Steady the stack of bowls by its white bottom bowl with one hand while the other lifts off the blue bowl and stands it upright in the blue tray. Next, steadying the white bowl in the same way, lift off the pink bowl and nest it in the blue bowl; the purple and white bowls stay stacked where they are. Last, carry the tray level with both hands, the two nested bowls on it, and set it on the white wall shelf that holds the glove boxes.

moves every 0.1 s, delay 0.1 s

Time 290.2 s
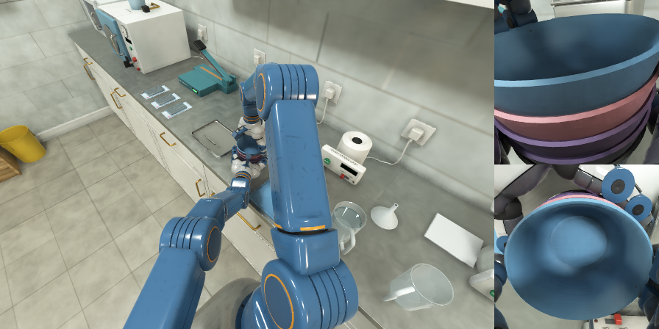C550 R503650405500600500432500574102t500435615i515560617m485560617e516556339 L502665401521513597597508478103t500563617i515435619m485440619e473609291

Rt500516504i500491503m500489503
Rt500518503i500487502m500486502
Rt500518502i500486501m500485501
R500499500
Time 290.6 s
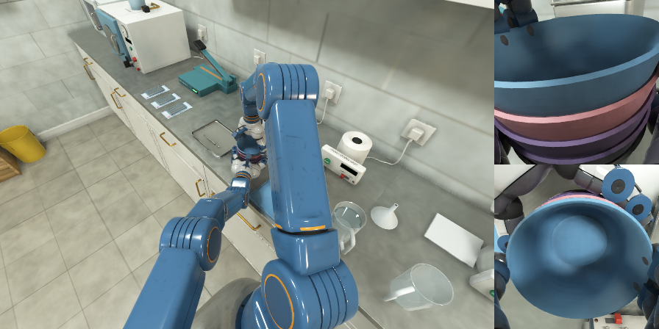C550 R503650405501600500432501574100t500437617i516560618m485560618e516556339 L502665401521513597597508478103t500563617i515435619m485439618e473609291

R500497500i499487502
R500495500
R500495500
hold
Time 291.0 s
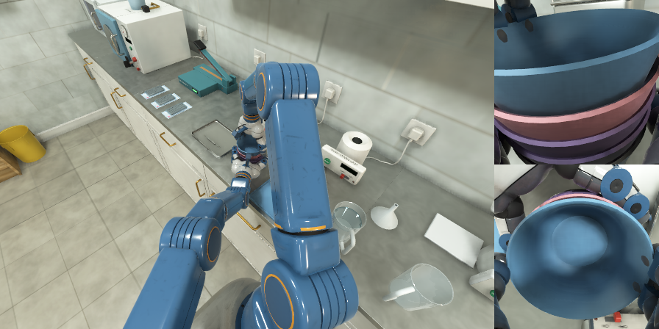C550 R503649405501600500432500574100t500438617i515561618m485560617e517556339 L502665401521513597597508478103t500563617i515435619m485439618e473609291

R500498500
hold
Li500507502m500509501
R500498499
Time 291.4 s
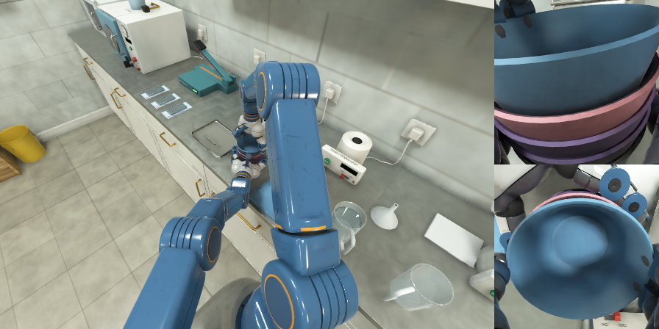C550 R503648405500600500432500574100t500438617i515561618m485560617e517556339 L502665401521513597597508478103t500563617i515435619m485439618e473609291

R500488499
R501477499
R503468497500498500500
R507465493500496500500
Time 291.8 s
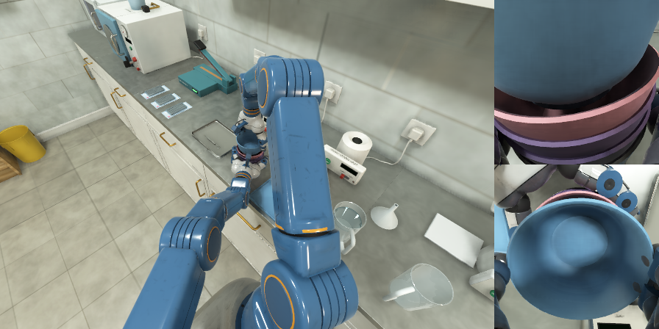C550 R504642404500600500432500573100t500438617i515561618m485560617e517553337 L502665401521512597597508478103t500563617i515435619m485439618e473609291

R516473484500491500500
R524485476500487500500
R528496473500485500500
R529502472499484500500
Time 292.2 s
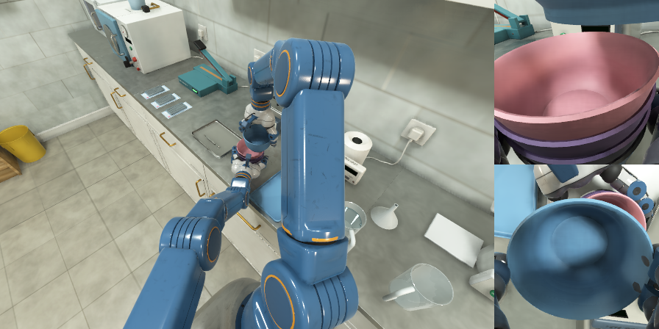C550 R511632397500600500421500562100t500438617i515561618m485560617e523543330 L502665401521512597597508478103t500563617i515435619m485439618e473609291

R529504472499484500500
R529503472500484500500 Lm501510502
R528503472500484500500
R528505472499485500500
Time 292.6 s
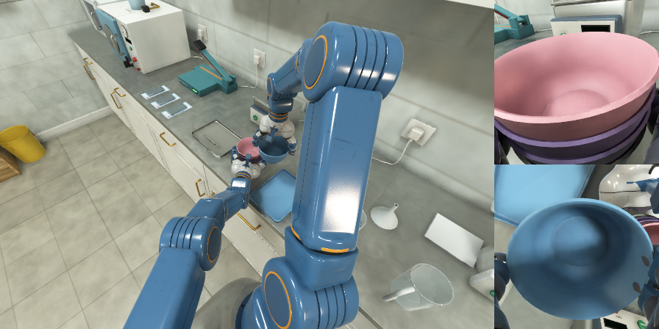C550 R524634384500600500408500540100t500438617i515561618m485560617e532536322 L502665401521512597597508478103t500563617i515435619m485439618e473609291

R528510473499485500500
R525517475500486500500
R518530483500490500500
R510540491500495500500
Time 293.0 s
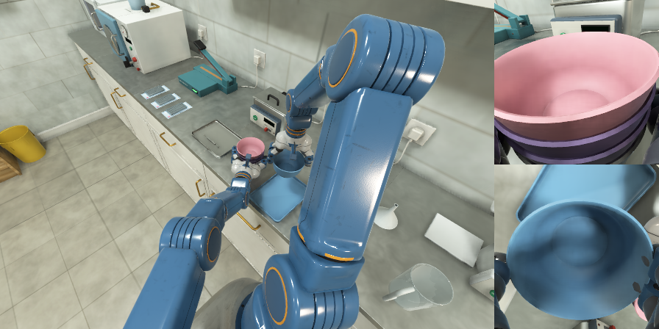C550 R536640373500600500402500519100t500438617i515561618m485560617e539533316 L502665401521513597597508478103t500563617i515435619m485439618e473609292

R503539497
R500532499
R500524499
R501516499
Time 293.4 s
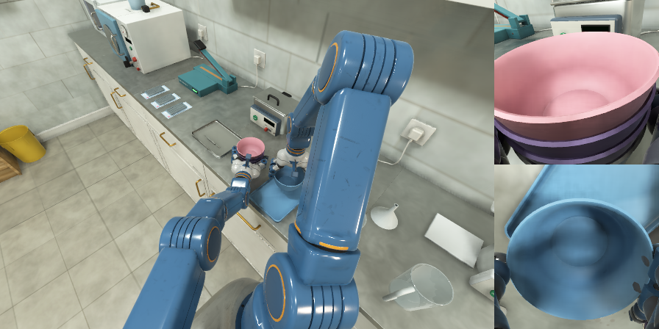C550 R537656372500600500401500516100t500438617i515561618m485560617e539540324 L502665401521513597597508478103t500563617i515435619m485439618e473608291

R501508500t500516502m501484502
R500502500
hold
hold
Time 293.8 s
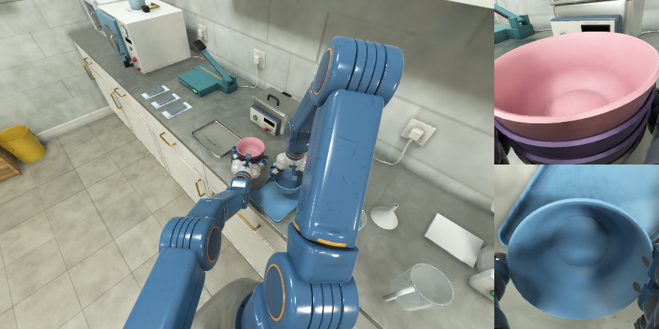C550 R537660372500600500401500517100t500438617i515561618m485560617e538542327 L502665401521513597597508478103t500563617i515435619m485439618e473609291

R500505499
R500510499
R500509500
R500505501
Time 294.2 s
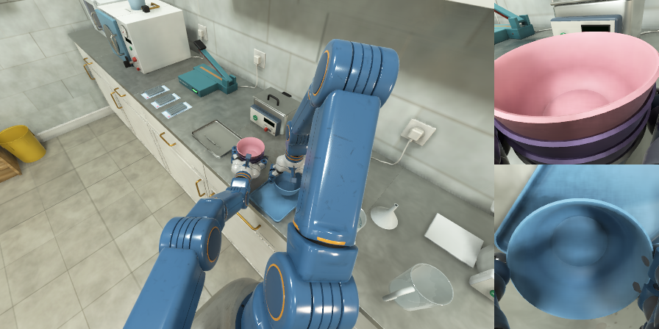C550 R537663371500600500401500517100t500438617i515561618m485560617e538544328 L502665401521513597597508478103t500563617i515435619m485439618e473609291

hold
R500500499
hold
hold
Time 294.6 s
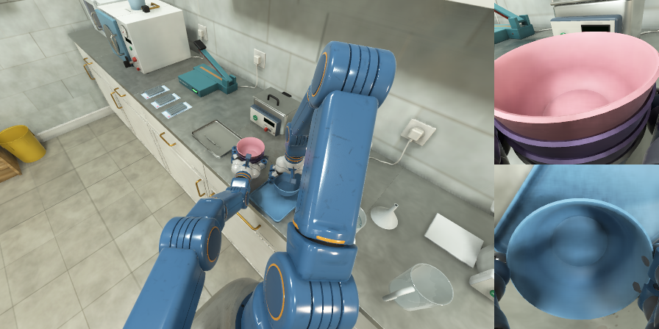C550 R537664372500600500401500517100t500438617i515561618m485560617e538545329 L502665401521513597597508478103t500563617i515435619m485439618e473609291

Rt500512502i500490502m501488502
Rt500504501i500496501m500496501
Rt500499500i500501500m500501500
Rt500499500i500501500m500501500
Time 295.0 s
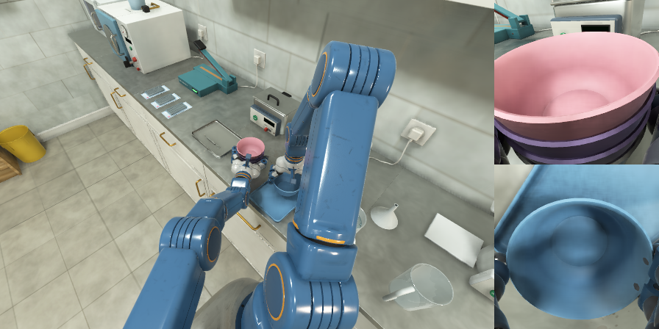C550 R537664372500600500401500517101t500437616i515561618m485561618e538545329 L502665401521513597597508478103t500563617i515435619m485439618e473609291

Rt500499500i500502500m500502500
Rt500498500i500502500m500502500 Li499506502m501511502
Rt500495500i500506500m500507500
Rt500493499i500504500m500507500
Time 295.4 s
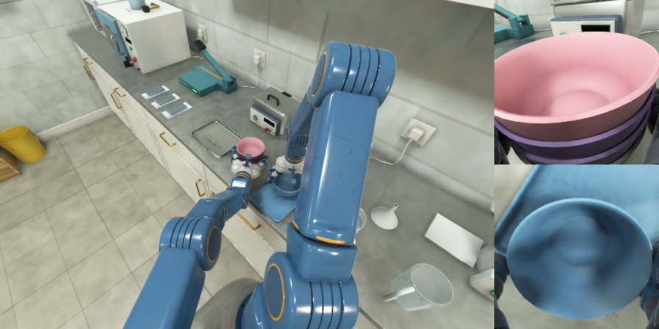C550 R537664372500600500401500517107t500434616i516564618m485564617e538545329 L502665401521513597597508478103t500563617i515435619m485440618e473609291

Rt500495500i500505500
hold
Rm500501500
hold
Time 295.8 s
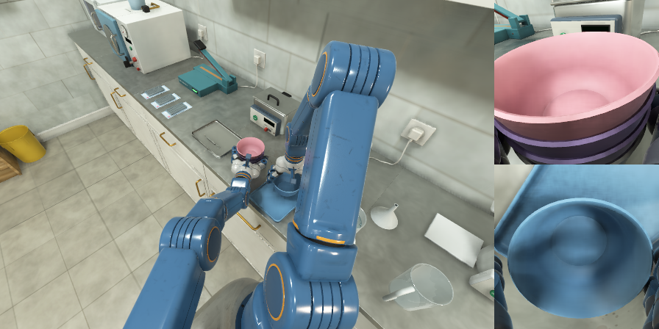C550 R537664372500600500401500517115t500428616i516570618m485570617e538545329 L502665401521513597597508478103t500563617i515435619m485440618e473609291

hold
hold
R500487500
R500474500
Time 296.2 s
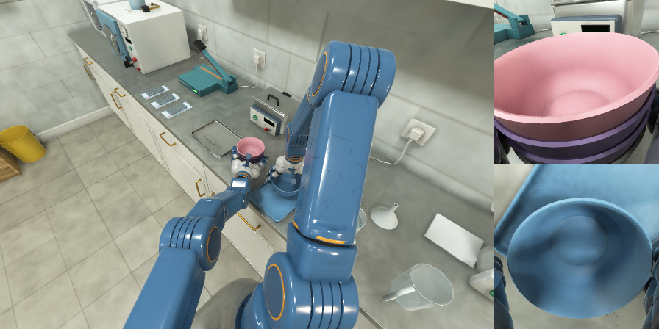C550 R537663371500600500401500517115t500428616i516570618m485571617e538545329 L502665401521513597597508478103t500563617i515435619m485440618e473609291

R499463500
R497458503500502500500
R488463513500507500500
R477472522499513500500
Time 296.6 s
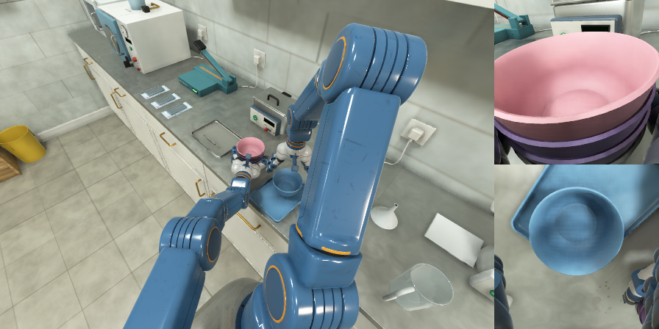C550 R536647373500600501402500519115t500429616i516570618m485571617e539537321 L502665401521513597597508478103t500563617i515435619m485440618e473609291

R470484528499516500500 L500500500
R469494531500517500500
R469497531500518500500
R468497530500518500500
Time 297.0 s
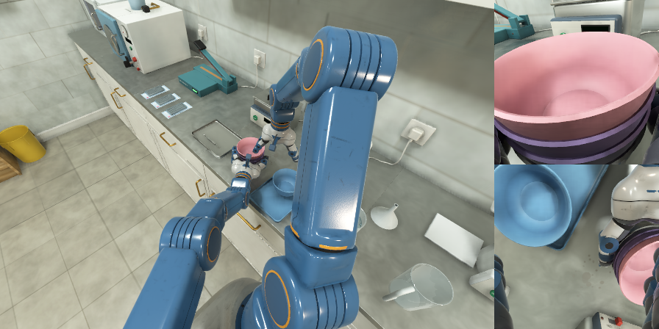C550 R523640386500600500410500543115t500429616i516570618m485571617e533538324 L502665401521512597597508478103t500563617i515435619m485440618e473609291

R468497530500518500500
R469499530500517500500
R472508528501516500500
R475517524501514500500
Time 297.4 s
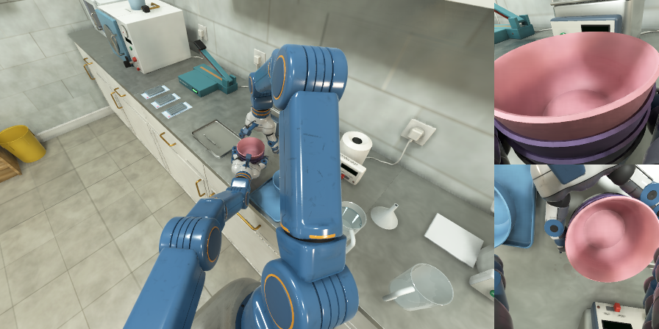C550 R509640399500600499425501566115t500429616i516570618m485571617e523546332 L502665401521513597597508478103t500563617i515435619m485440618e473609291

R485524515501508500500
R495528505500503500500
R500523500
R500515500
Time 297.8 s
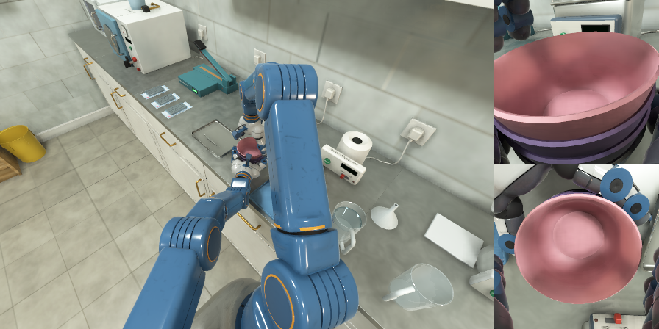C550 R503651405501600499432501574115t500429616i516570618m485571617e516556339 L502665401521513597597508478103t500563617i515435619m485440618e473608291

R500507500 Lt500490502i501506502m500512502
hold
hold
hold
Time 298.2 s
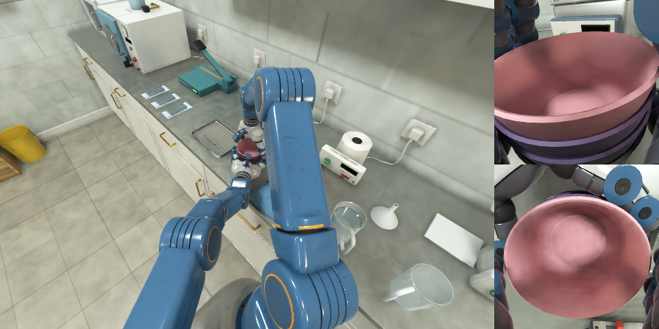C550 R503654405500600499432501573115t500429616i516570618m485571617e516558341 L502665401521513597597508478103t500563617i515435619m485440619e473609291

hold
Rt500504500i500495500m500494500
Rt500511500i500489500m500488500
Rt500511500i500489499m500488500
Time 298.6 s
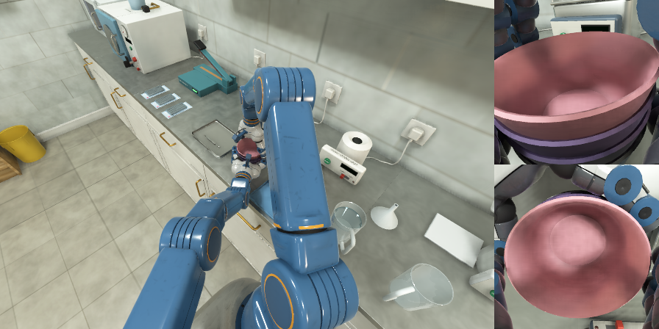C550 R503654405500600499432501573114t500431616i516567618m485567618e516558341 L502665401521512597597508478103t500563617i515435619m485440619e473609291

Rt500504500i500491499m500489500
Ri500501500m500500501
Rt500508503i500497502m500496502
R500500499t500517504i500491503m500491502
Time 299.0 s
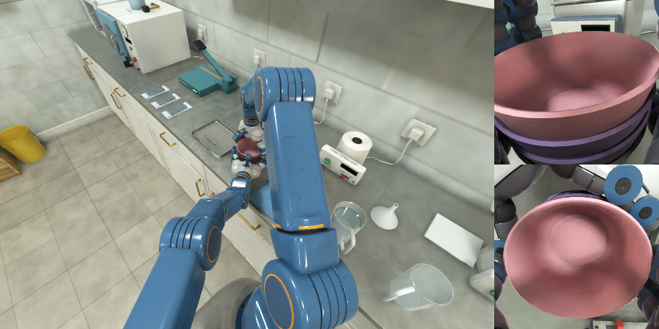C550 R503654405501600499432501573104t500435616i516561618m485561618e516558341 L502665401521512597597508478103t500563617i516435619m485440619e473609291

Rt500518504i500488503m500488502
Rt500518502i500487502m500486501
Li499505502
Rt500517502
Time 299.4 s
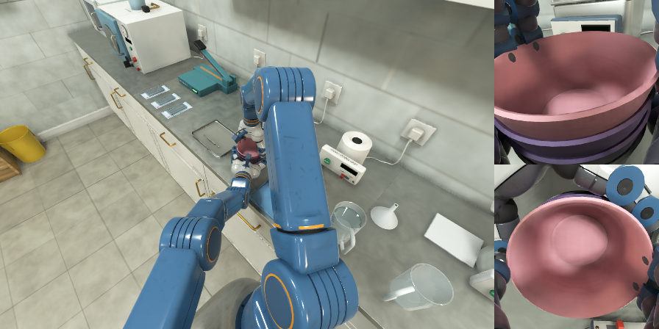C550 R503654405501600499432501573100t500438617i516561618m485560618e516558341 L502665401521512597597508478103t500563617i515434619m485440619e473609291

hold
hold
R500498500
R500497500
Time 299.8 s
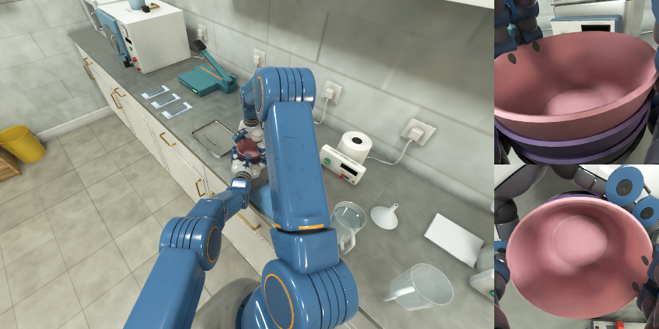C550 R503654405501600499432501573100t500438617i516561618m485560618e516558341 L502665401521512597597508478103t500563617i515434618m485440619e473609291

R500496500 Lt500489502i500507502m501513502
R500495500
hold
hold
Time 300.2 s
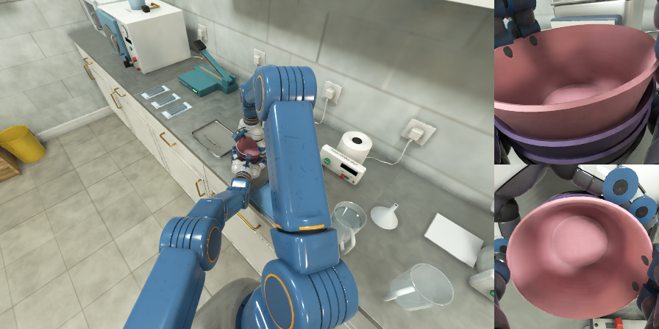C550 R503652405500600499432501573100t500438617i516561618m485560618e516558340 L502665401521512597597508478103t500563617i515435619m485440619e473609291

hold
R500487500
R501473499
R505464495501498500500
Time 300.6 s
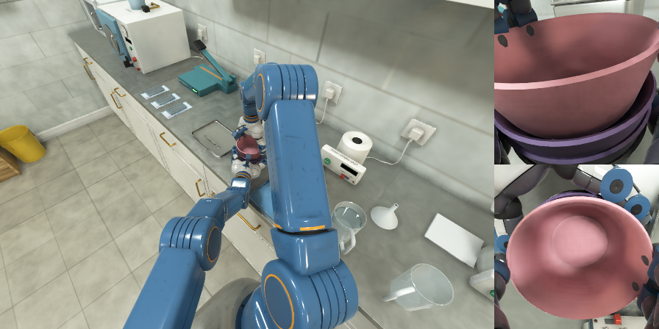C550 R503648405500600499432501573100t500438617i516561618m484560618e516556339 L502665401521513597597508478103t500563617i515435619m485440619e473609291

R511462489500494500500
R521472480500489500500
R528487473500484500500i499487502m502487502
R532496469499482500500
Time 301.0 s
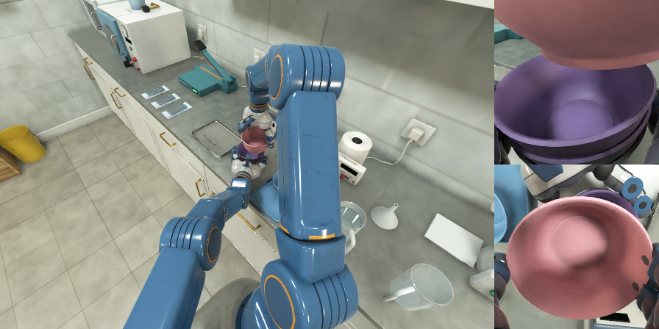C550 R510635398500600500423500564100t500438617i516561618m484560618e522546332 L502665401521512597597508478103t500563617i515435619m485440619e473609291

R532499469499482500500
R532500469500483500500
R532501469500482500500
R532503468499482500500
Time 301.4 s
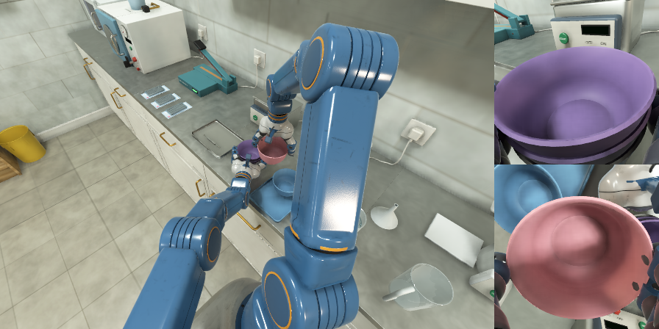C550 R524635384500600500409500541100t500438617i516561618m485560618e532537323 L502665401521512597597508478103t500563617i515435619m485440619e473609291

R530506470499483500500
R523515477500487500500
R516523485500492500500
R509523492500496500500
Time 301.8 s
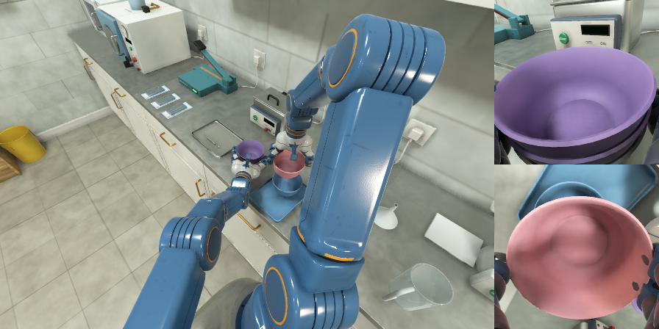C550 R536640373500600500402500519100t500438617i516561618m485560618e539533316 L502665401521512597597508478103t500563617i515435619m485440619e473609292

R503518497
R500509499
hold
R500500500
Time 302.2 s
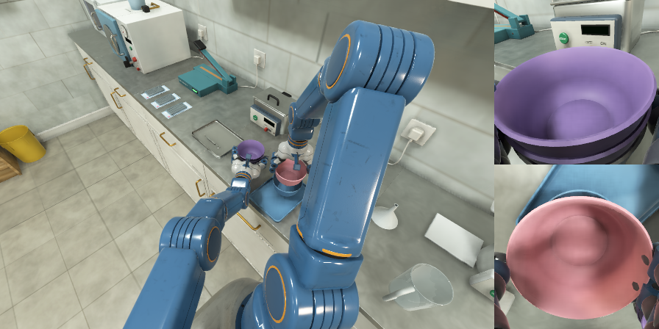C550 R537647371500600500401500516100t500438617i516561618m485560618e539535319 L502665401521513597597508478103t500563617i515435619m485440619e473609291

Ri498487501 Li500505501m500513502
R500501500
R500507500
R500514500
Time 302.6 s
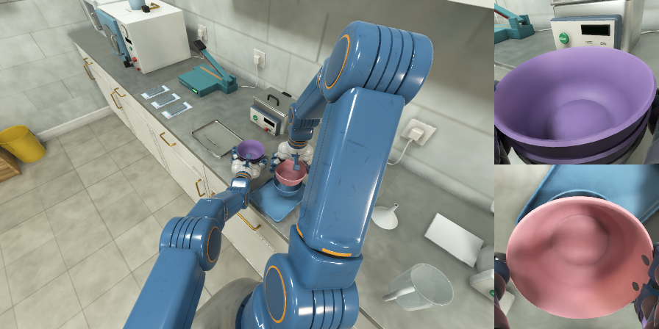C550 R537647372500600500401500516100t500438617i516561618m485560618e539536319 L502665401521513597597508478103t500563617i515435618m485440619e473609291

R500519500
R500521500
R500518500
R500514499
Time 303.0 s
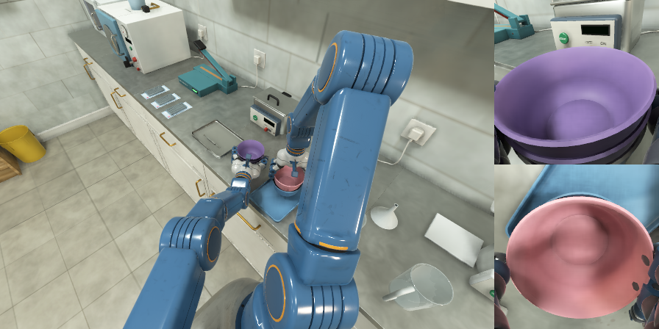C550 R537656372500600500401500517100t500438617i516561618m485560618e538540324 L502665401521513597597508478102t500563617i515435618m485440619e473609291

R500509499
R501505500
Rt500516502i497487502
hold
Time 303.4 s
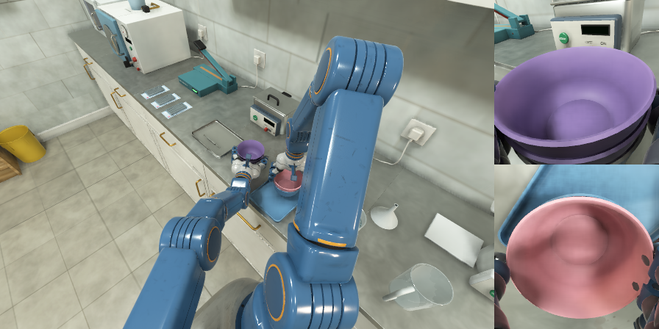C550 R537660372500600500401500517100t500438617i516561618m485560618e538542327 L502665401521513597597508478102t500563617i515435618m485440619e473609291

hold
R500500499t500508501i499493501m501493501 Lt500494501i500502501m500507501
Rt500499500i500499500m500499500 Lt500501500i500501500m500501500
Ri500501500m500501500 Li500499500m500499500
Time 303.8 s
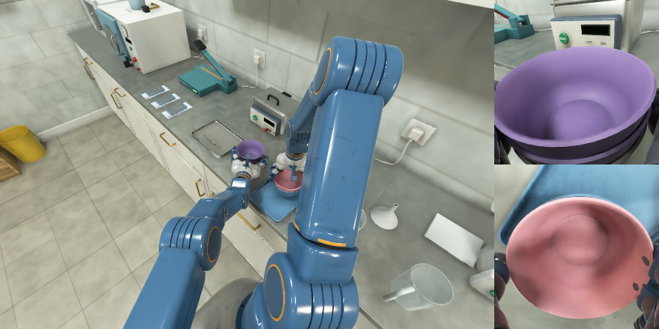C550 R537660372500600500401500516101t500437616i516561618m484560618e538542327 L502665401521513597597508478103t500563617i515435618m485440619e473609291

Rt500499500i500501500m500502500 Lt500501500i500498500m500498500
Rt500499501i500502501m500502501 Lt500501501m500498501
Rt500498501i500503501m501503501 Lt500502501i500498501m500497501
Rt500494500i500506500m501506500 Lm500497501
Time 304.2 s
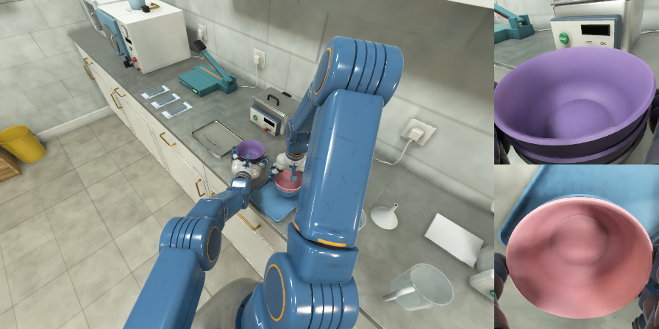C550 R537660372500600500401500516106t500434616i516564618m484563618e538542327 L502665401521512597597508478109t500566617i515432618m485437619e473609291

Rt500494499i500505500m500506500 Lt500502500m500498500
Ri500504499m500505499 Li500502501
hold
Li500502500
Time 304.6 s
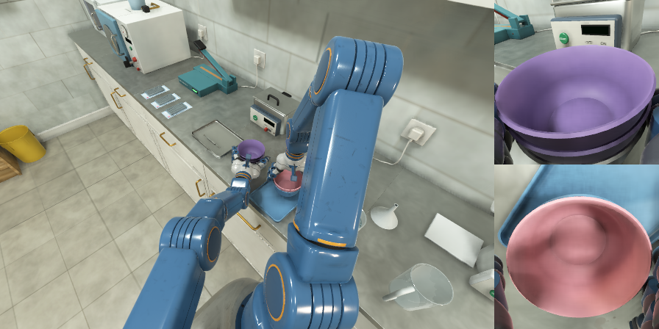C550 R537660372500600500401500516115t500428616i516569618m485570618e538542327 L502665401521512597597508478113t500569617i515431618m485434619e473609291

Li500502500
hold
hold
L499499494i500499500
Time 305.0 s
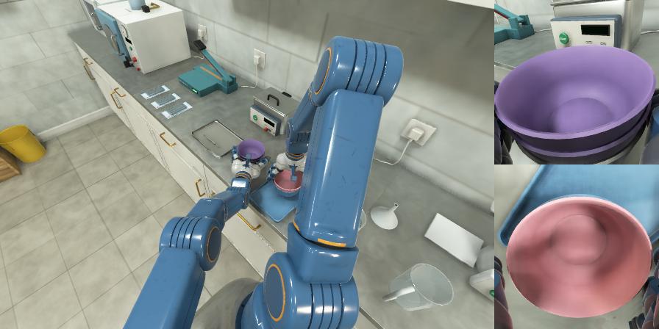C550 R537660372500600500401500516115t500428616i516570617m485570617e538542327 L502665401521512597597508478112t500569617i515433619m485434619e473609291

L498499488
L497497484t500501500i500499500m500497500
L496496483t500502499i500499499m500496499
L497497489t500502499i500498499
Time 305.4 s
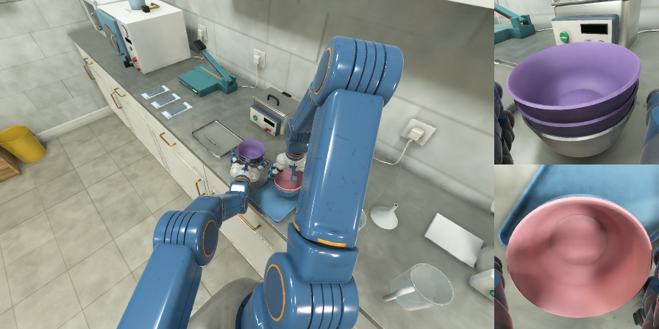C550 R537660372500600500401500516115t500428616i516570617m485570617e538542327 L501664395521513597597508478114t500569617i515431619m485432619e471603292

Lt500502499
Lm500499499
Lm500499499
R500499500
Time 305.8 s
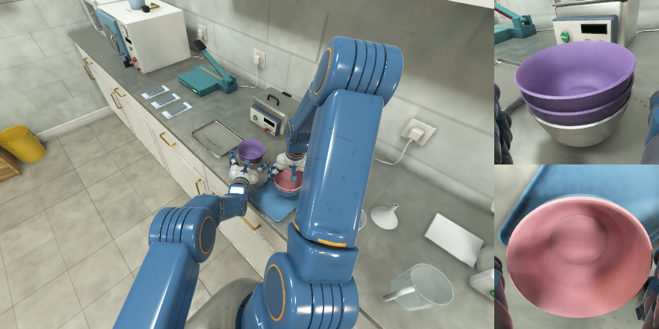C550 R537660372500600500401500516115t500428616i516570617m485570617e538542327 L501664393521512597597508478114t500571616i515430618m485431618e471600292

R500495500e499496500 L500496499e502496500
R500489500e499490500 L500489499m500499500e502489500
R500482500e500483500 L500481500e501483500
R500477500e501479499 L501476500e500478500
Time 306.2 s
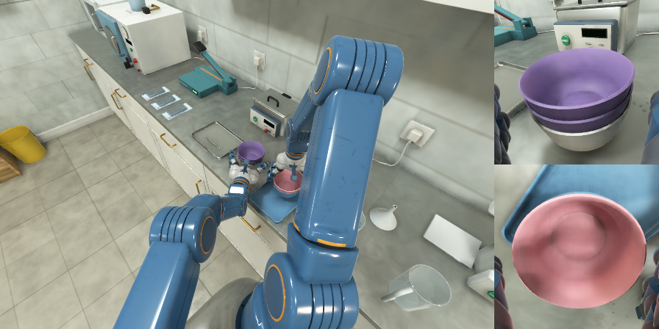C550 R537659372500600500401500517115t500428616i516570617m485570617e538543327 L501663393521512597597508478114t500572616i515430618m485429617e471600292

R500475500e500477498 L501475500e500476500
R500477499e500478499 L500478499e500478500
R500478499e500479500 L500478499e500478500
R500479500e500480501 L500479500e500480500
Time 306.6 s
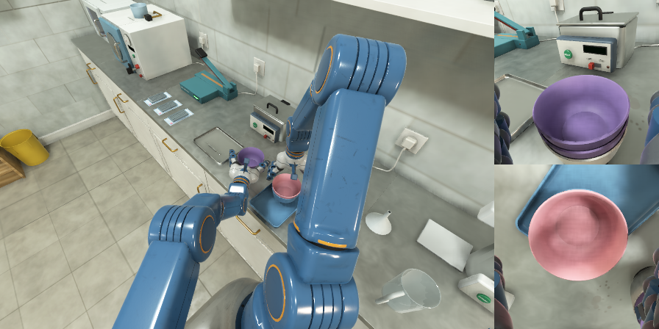C550 R537658372500600500401500516115t500428616i516570617m485570617e538543326 L501662393521512597597508478114t500572616i515430618m485429617e471599292

R500479500e500480501 L500480500e500481500
R500479500e500480500 L500479500e500480500
R500480500e500480500 L500479500e500480500
R500481500e500481501 L500480499e500481500
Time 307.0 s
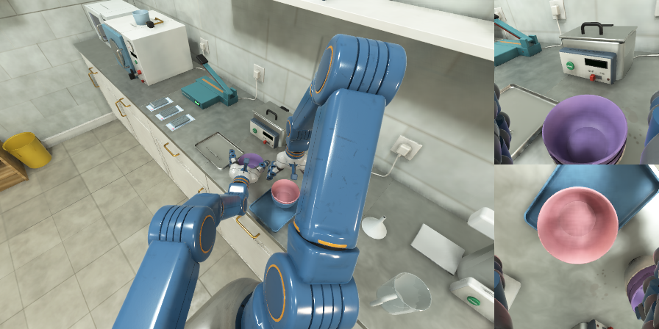C550 R537658372500600500401500516115t500428616i516570617m485570617e538542326 L501662393521512597597508478114t500572616i515430618m485429617e471599292

R500484500e500483503 L500484499e501485500
R501491500e499489504 L500491500e501492500
Re499496502
R500500499
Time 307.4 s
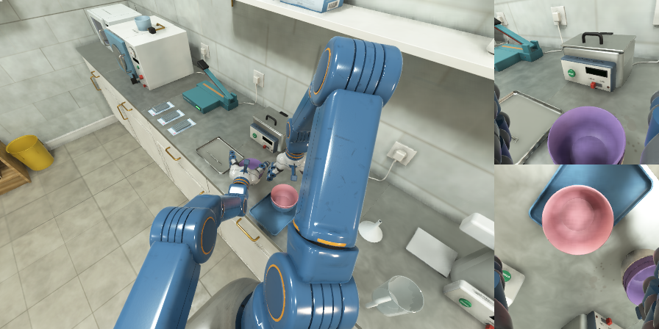C550 R537660372500600500401500517115t500428616i516570617m485570617e538543327 L501664393521512597597508478114t500572616i515430618m485429617e471600292

hold
hold
hold
R498501498500501500500t500505500i499494500m500494500 L496502492499500497500t500496500i500505500m500506500
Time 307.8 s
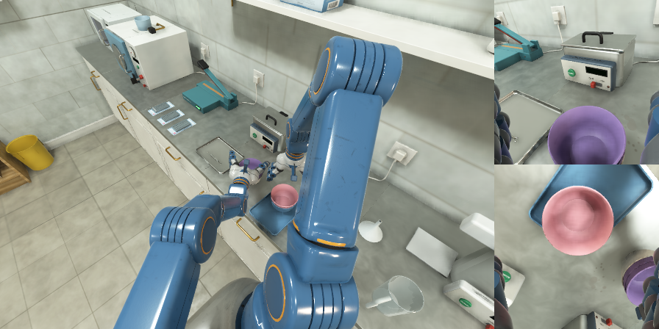C550 R537660372500600500401500517115t500428616i516570617m485570617e538542327 L501664393521512597597508478114t500571616i515430618m485429617e471600292

R496502497500504500500t500512500i499488500m500489500 L490505485498501493500t500489500i500511500m500511500
R494503495500506500500t500512500i500488500m500489500 L485508478496501490500t500488500i500511500m500511500
R492505493500507500500t500511499i500489499m500490499 L482509473495501488500t500489499i500510499m500510499
R492506492500508500500t500511500i500489500m500489500 L479511468495502485500t500490499i500509499m500510499
